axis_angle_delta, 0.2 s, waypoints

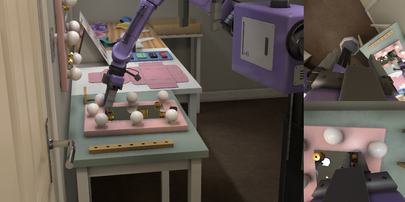R 529 -439 56, 32 0 -95, 0 -100 0, 24. L 419 180 454, 0 0 -100, 46 -89 0, 94. Base. Camera 968 1364 662, -31 -90 -31, -94 33 -2

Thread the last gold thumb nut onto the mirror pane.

right position: 0.1 -0.1 -0.1; rotation: 0.00 0.00 -1.00 9.0; gripper: 0.0
left position: 0.1 0.0 0.0
base: 0.0 0.0 0.0
